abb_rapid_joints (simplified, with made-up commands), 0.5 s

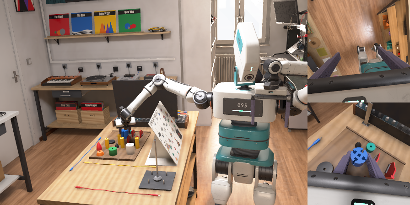R joints 44 115 -93 80 -105 65 122, -10 -823 50, -53 -41 -74, -62 79 0, 50. L joints 145 35 -106 104 -44 97 -115, 345 142 352, 0 0 -100, 0 -100 0, 128. Torso joints 380. Base. Camera 1690 181 890, -87 -39 -31, -39 92 -7
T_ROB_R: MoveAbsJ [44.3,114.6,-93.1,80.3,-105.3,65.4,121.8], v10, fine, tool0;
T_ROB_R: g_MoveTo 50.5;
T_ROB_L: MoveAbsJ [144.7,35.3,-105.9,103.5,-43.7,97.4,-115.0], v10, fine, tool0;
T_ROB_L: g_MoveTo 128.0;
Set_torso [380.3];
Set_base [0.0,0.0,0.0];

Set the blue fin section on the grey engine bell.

T_ROB_R: MoveAbsJ [44.0,121.4,-81.7,89.0,-106.3,75.5,119.0], v150, fine, tool0;
T_ROB_R: g_MoveTo 40.4;
